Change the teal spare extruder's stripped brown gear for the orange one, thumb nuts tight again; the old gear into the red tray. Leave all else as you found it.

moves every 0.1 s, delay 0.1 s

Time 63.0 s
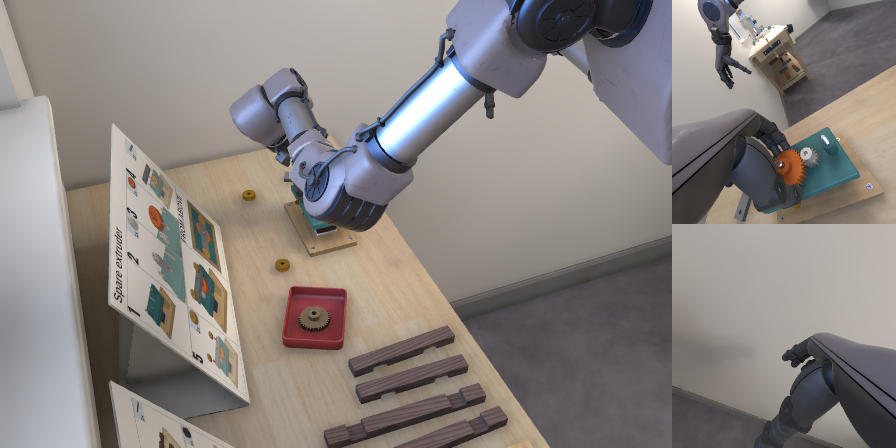C540 R581688579500600500480500598096t515488623i526605624m505606625r484606622l460602603e631634486 L493699510501600501413501451047t515486624i523424625m505423625r488457556l472460551e505637430

hold
Lt501500500i500499500m500499500
L500498500t500501500i500499500
L500491500t500504500i500496500m500496500
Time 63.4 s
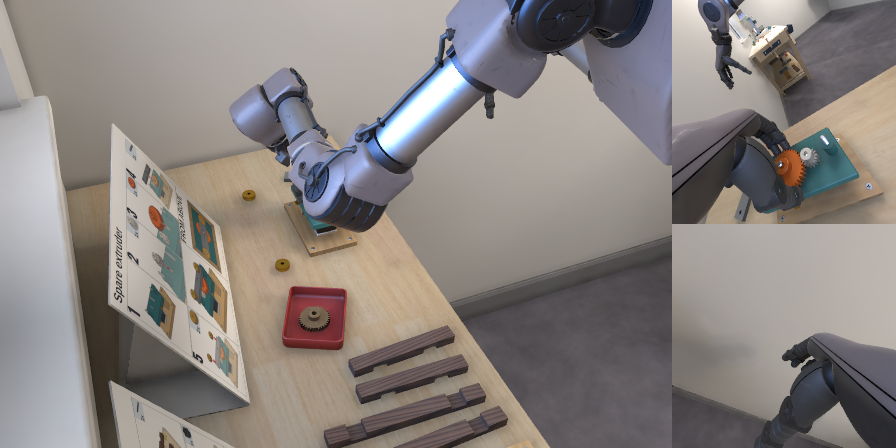C540 R581688579500600500480500598096t515488623i526605624m505606625r484606622l460602603e631634486 L493699510501600501413501451051t515488624i523422625m505421626r488457556l472461551e505637430

L500482500t500504500m500496499
L500475503t500502500i500497500r500501502l500500502
L499474509t500499500i500498500m500499500r500501505l500501504
L498479525r500501505l500501505
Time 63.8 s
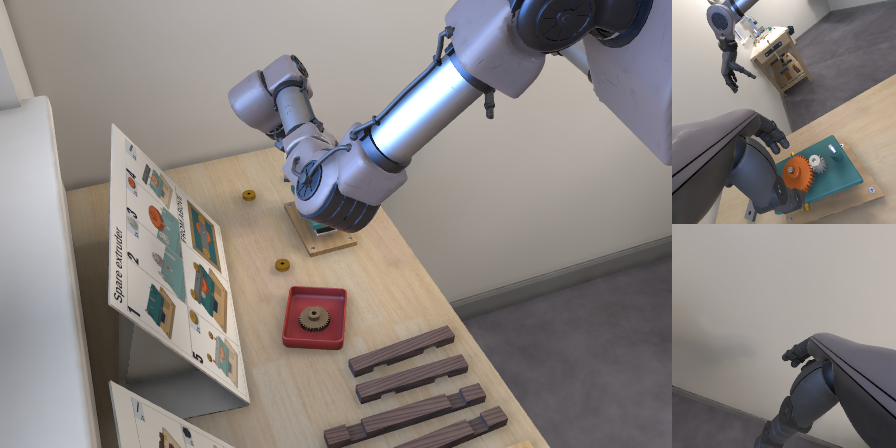C540 R580689578500600500480500598096t515488623i526605624m505606625r484606622l460602603e631634486 L493690511501600501413501451058t515491624i524419625m505417625r488458558l473461553e502635429

L497486541500498500500r500501506l500501505
L498498552500490500500r500501505l500501504
L498510553500481500500
L498524549500472500500l500500502
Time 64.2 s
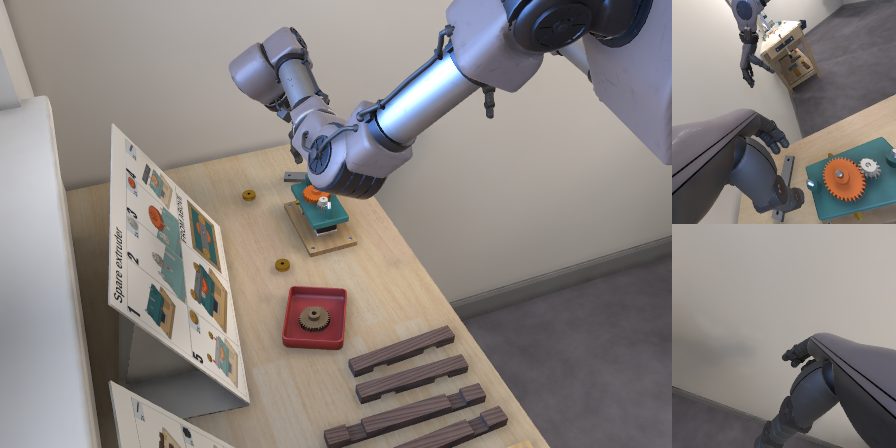C540 R581688579500600500480500598096t515488623i526605624m505606625r484606622l460602603e631634486 L492687528501600501418501443057t515490624i524418625m505418625r489460565l473462558e506635443

L497534545500465501500r500500501
L498540532500462501500
L499543522500461501500
L500538511501461502500
